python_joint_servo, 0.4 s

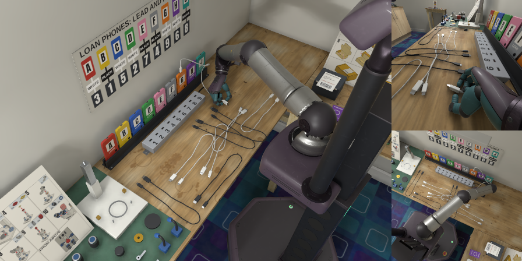R joints 17 85 -17 42 -139 -98 68, 526 -124 -3, -53 3 -85, 5 100 0, 12, tips 18 27 106, 18 64 107, 6 43 72, -10 40 64, -21 39 58. Torso joints 685. Base. Camera -175 811 1168, 45 -47 -76, -72 -69 0
arm.servo_j([0.289, 1.489, -0.292, 0.736, -2.432, -1.709, 1.192])
arm.gripper.move(0.012)
arm.move_thumb(0.018, 0.027, 0.106)
arm.move_index(0.018, 0.064, 0.107)
arm.move_middle(0.006, 0.043, 0.072)
arm.move_ring(-0.010, 0.040, 0.064)
arm.move_little(-0.021, 0.039, 0.058)
torso.move(0.685)
base.move(0.000, 0.000, 0.000)

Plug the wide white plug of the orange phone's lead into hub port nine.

arm.servo_j([0.289, 1.490, -0.291, 0.736, -2.432, -1.708, 1.192])
arm.gripper.move(0.007)
arm.move_thumb(0.018, 0.031, 0.107)
arm.move_index(0.018, 0.061, 0.108)
arm.move_middle(0.006, 0.043, 0.074)
arm.move_ring(-0.010, 0.040, 0.066)
arm.move_little(-0.021, 0.039, 0.060)
